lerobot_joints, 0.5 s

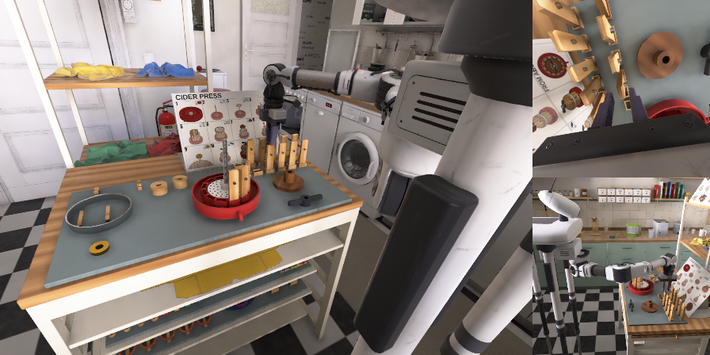R joints 46 102 -92 85 -78 89 127, 813 -26 144, 1 0 -100, -100 -5 -1, 27. Torso joints 667. Base. Camera 31 349 477, 79 -37 -49, -39 -92 5
{"j1.pos": 45.7, "j2.pos": 102.5, "j3.pos": -91.7, "j4.pos": 85.1, "j5.pos": -77.6, "j6.pos": 89.0, "j7.pos": 126.5, "grip.pos": 24, "t1.pos": 666.9, "forward.pos": 0.0, "left.pos": 0.0, "turn_left.pos": 0.0}

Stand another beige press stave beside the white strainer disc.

{"j1.pos": 45.8, "j2.pos": 100.8, "j3.pos": -93.4, "j4.pos": 85.9, "j5.pos": -79.1, "j6.pos": 87.2, "j7.pos": 126.2, "grip.pos": 3, "t1.pos": 666.9, "forward.pos": -0.2, "left.pos": 0.0, "turn_left.pos": 0.0}
